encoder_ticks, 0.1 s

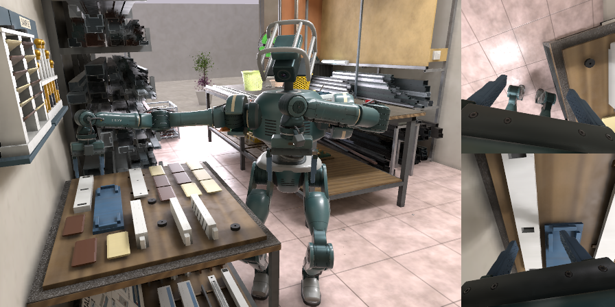R joints 75 79 -55 44 -105 97 103, 371 -728 98, 10 -2 -99, -64 77 -8, 77. L joints 100 11 -82 70 -85 103 -120, 518 28 171, 0 0 -100, 0 -100 0, 110. Torso joints 182. Base. Camera 1437 48 532, -93 -20 -30, -20 98 -3
2902,2942,1424,2547,858,3148,3221,77,3180,2176,1119,2841,1085,3217,679,110,182,0,0,2048

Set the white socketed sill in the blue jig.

2916,2934,1419,2523,806,3140,3299,77,3180,2176,1119,2840,1085,3217,679,110,182,0,0,2048
